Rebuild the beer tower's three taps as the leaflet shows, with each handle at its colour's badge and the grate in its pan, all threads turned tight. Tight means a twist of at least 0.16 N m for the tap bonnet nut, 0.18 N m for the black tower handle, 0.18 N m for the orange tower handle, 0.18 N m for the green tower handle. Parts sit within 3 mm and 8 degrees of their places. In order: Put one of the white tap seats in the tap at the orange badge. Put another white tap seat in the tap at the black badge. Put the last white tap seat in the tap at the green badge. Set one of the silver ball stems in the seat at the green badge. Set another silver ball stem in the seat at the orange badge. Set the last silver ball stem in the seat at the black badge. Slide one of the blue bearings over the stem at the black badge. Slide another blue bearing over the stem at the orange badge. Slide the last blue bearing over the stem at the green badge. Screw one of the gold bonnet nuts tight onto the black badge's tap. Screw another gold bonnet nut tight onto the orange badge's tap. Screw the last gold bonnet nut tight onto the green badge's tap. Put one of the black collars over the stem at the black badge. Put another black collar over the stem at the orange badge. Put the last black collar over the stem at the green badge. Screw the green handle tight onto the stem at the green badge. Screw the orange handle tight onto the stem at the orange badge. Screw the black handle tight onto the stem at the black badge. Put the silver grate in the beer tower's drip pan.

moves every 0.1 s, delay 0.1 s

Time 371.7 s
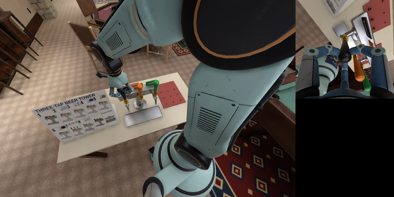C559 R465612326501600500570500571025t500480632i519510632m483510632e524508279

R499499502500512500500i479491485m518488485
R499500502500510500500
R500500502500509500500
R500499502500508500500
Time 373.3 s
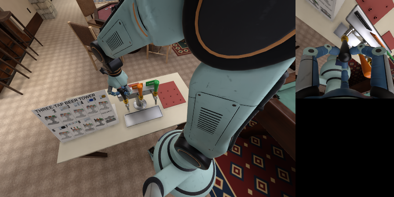C559 R465612326500600500587500550029t500477632i520510632m481511632e524508278

Rt500493500
Rt500496500i504503500
R500498500t500499500i501501500
R500492500
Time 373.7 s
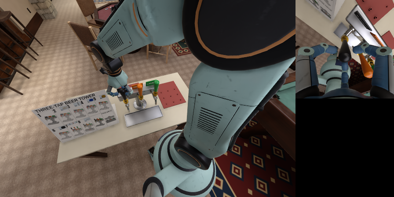C559 R465612326500600500587500550044t500470632i526515632m474515633e524508278

R500484500
R500477500
R500474500
R500479500
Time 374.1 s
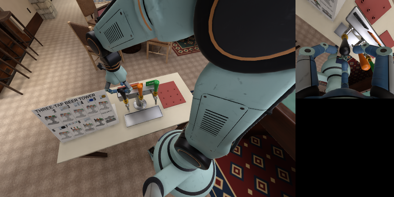C559 R465604326500600500587500550044t500470632i526515632m474515633e526507276

R500485500
R500493500
hold
hold
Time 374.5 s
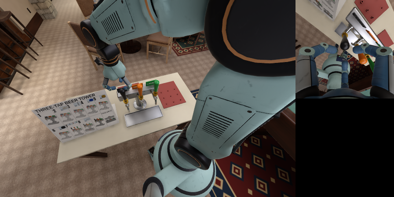C559 R465599326500600500587500550044t500470632i526515632m474515633e528507275

hold
B500501500
B501503500
B501506500
R499500500 B502510500
B503513500
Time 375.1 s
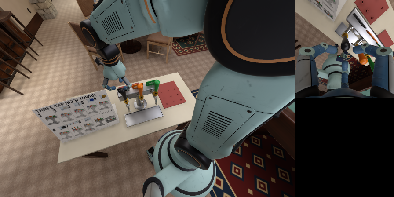C559 R465599326500600500587500550044t500470632i526515632m474515633e528507275

B503516500
B504518500
B504521500
B505523500
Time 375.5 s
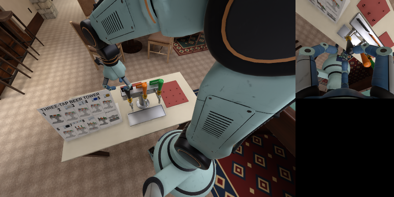C559 R465599326500600500587500550044t500470632i526515632m474515633e528507275

B505525500
B506528500
B506530500
B507532501
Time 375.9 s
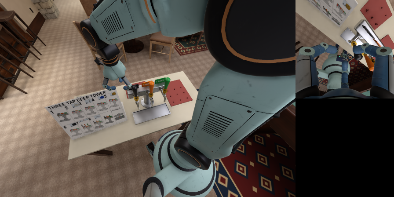C559 R465599326500600500587500550044t500470632i526515632m474515633e528507275

B507534501
B508536500
B508537500
B508538500
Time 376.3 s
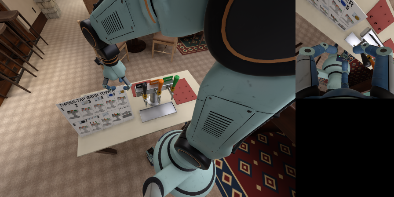C559 R465599326500600500587500550044t500470632i526515632m474515633e528507275

B508539500
B508539500
B508539500
B508539500
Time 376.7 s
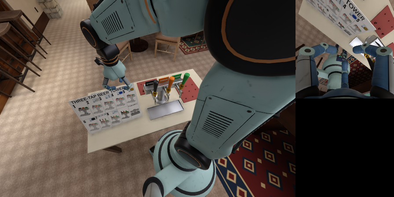C559 R465599326500600500587500550044t500470632i526515632m474515633e528507275

B508540500
B508540500
B508539500
B508537501
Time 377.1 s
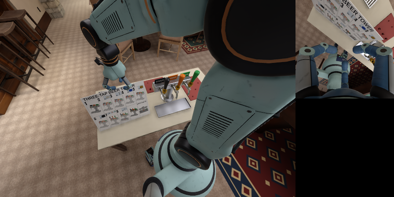C559 R465599326500600500587500550044t500470632i526515632m474515633e528507275

B508537501
B508536500
B507534500
B507532500
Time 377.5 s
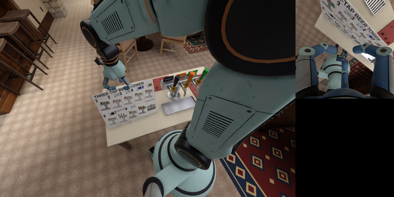C559 R465599326500600500587500550044t500470632i526515632m474515633e528507275

B506531500
B506529500
B506527500
B505524500
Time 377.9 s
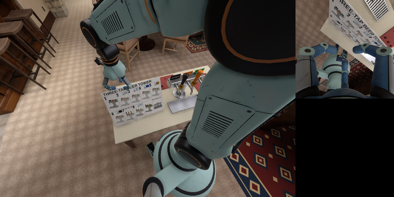C559 R465599326500600500587500550044t500470632i526515632m474515633e528507275

B504521500
B504519500
B504516500
B503513500
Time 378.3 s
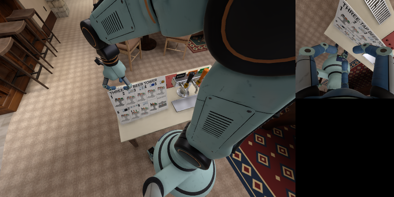C559 R465599326500600500587500550044t500470632i526515632m474515633e528507275

B502510500
B501507500
B501505500
hold
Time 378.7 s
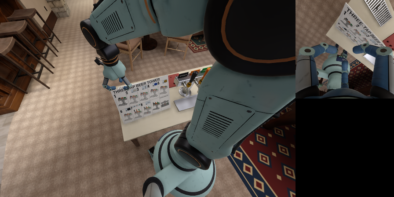C559 R465599326500600500587500550044t500470632i526515632m474515633e528507275

hold
hold
hold
hold
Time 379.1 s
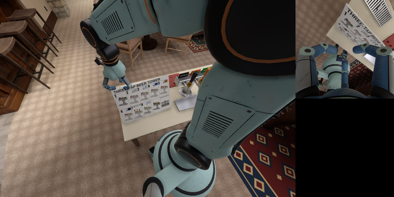C559 R465599326500600500587500550044t500470632i526515632m474515633e528507275

hold
Rt500499501i500501501m500500501
Rt500492507i507504507m493504507
Rt500476514i522513515m478513515
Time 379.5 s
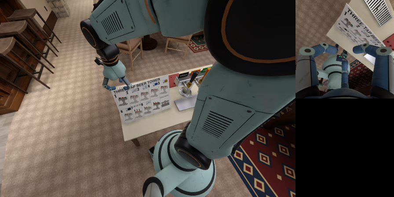C559 R465599326500600500587500550046t500469633i527515633m473515633e528507275

Rt500458514i536520514m465520514
Rt500458506i533519507m468519507
Ri522513500m478513500
Ri512507498m488507498
